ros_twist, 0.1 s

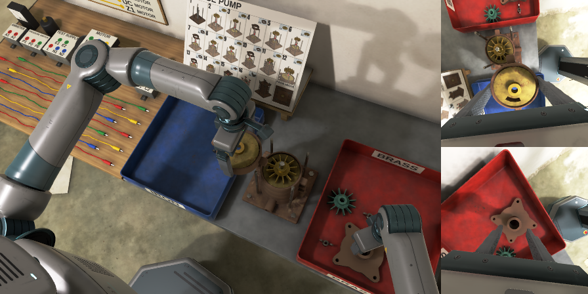R 575 -452 928, 0 0 -100, -81 58 0, 67. L 564 -56 1095, -1 0 -100, -99 -15 1, 120. Base. Camera 272 -333 1980, 28 33 -90, 57 -81 -12

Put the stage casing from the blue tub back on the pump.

right_twist: {linear: {x: -0.002, y: -0.004, z: -0.043}, angular: {x: 0.00, y: 0.00, z: 0.00}}
right_gripper: {position: 0.067}
left_twist: {linear: {x: 0.111, y: -0.185, z: -0.008}, angular: {x: 0.04, y: -0.01, z: 0.00}}
left_gripper: {position: 0.110}
cmd_vel: {linear: {x: 0.000, y: 0.000}, angular: {z: 0.00}}
